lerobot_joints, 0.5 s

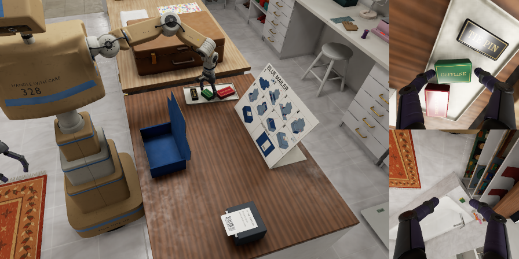R joints 117 38 -111 133 -63 -8 94, 372 -184 1016, 34 20 -92, -4 98 20, 61, tips 0 -39 146, 0 39 146. L joints 36 103 -81 66 -51 27 78, 94 744 890, 0 0 -100, -96 -26 0, 79, tips 0 49 146, 0 -46 146. Torso joints 538. Base. Camera 1122 221 1865, -61 26 -75, 39 92 1
{"right_j1.pos": 117.2, "right_j2.pos": 37.8, "right_j3.pos": -110.7, "right_j4.pos": 133.3, "right_j5.pos": -62.7, "right_j6.pos": -8.4, "right_j7.pos": 93.8, "right_grip.pos": 48, "right_thumb_x.pos": 0.0, "right_thumb_y.pos": -38.8, "right_thumb_z.pos": 146.1, "right_index_x.pos": 0.0, "right_index_y.pos": 38.6, "right_index_z.pos": 146.3, "left_j1.pos": 36.2, "left_j2.pos": 103.3, "left_j3.pos": -80.8, "left_j4.pos": 65.6, "left_j5.pos": -51.4, "left_j6.pos": 27.1, "left_j7.pos": 78.3, "left_grip.pos": 63, "left_thumb_x.pos": 0.0, "left_thumb_y.pos": 49.3, "left_thumb_z.pos": 146.3, "left_index_x.pos": 0.0, "left_index_y.pos": -46.3, "left_index_z.pos": 146.5, "t1.pos": 537.7, "forward.pos": 0.0, "left.pos": 0.0, "turn_left.pos": 0.0}

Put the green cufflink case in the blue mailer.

{"right_j1.pos": 117.2, "right_j2.pos": 37.8, "right_j3.pos": -110.7, "right_j4.pos": 133.3, "right_j5.pos": -62.7, "right_j6.pos": -8.4, "right_j7.pos": 93.8, "right_grip.pos": 48, "right_thumb_x.pos": 0.0, "right_thumb_y.pos": -38.6, "right_thumb_z.pos": 146.1, "right_index_x.pos": 0.0, "right_index_y.pos": 38.7, "right_index_z.pos": 146.2, "left_j1.pos": 36.3, "left_j2.pos": 103.6, "left_j3.pos": -81.0, "left_j4.pos": 66.1, "left_j5.pos": -51.2, "left_j6.pos": 27.0, "left_j7.pos": 78.5, "left_grip.pos": 47, "left_thumb_x.pos": 0.0, "left_thumb_y.pos": 37.3, "left_thumb_z.pos": 145.9, "left_index_x.pos": 0.0, "left_index_y.pos": -32.5, "left_index_z.pos": 145.6, "t1.pos": 537.7, "forward.pos": 0.0, "left.pos": 0.2, "turn_left.pos": 0.0}
